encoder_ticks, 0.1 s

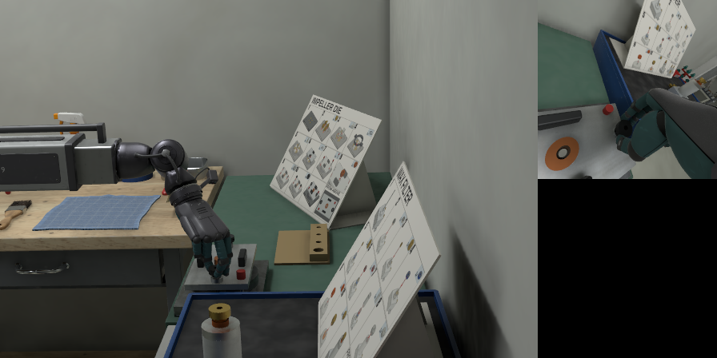R joints 35 89 55 -29 -66 57, 516 -413 992, 2 1 -100, 9 -100 -1, 23, tips 14 29 121, 24 67 123, 6 67 123, -8 28 65, -17 31 57. Torso joints 700. Base. Camera -135 -1651 1573, 51 81 -28, 84 -54 -4
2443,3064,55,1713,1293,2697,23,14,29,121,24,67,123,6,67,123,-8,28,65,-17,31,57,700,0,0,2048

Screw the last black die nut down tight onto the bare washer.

2406,3064,104,1630,1087,3014,8,17,38,119,23,62,122,6,60,121,-8,29,63,-16,31,57,700,0,0,2048
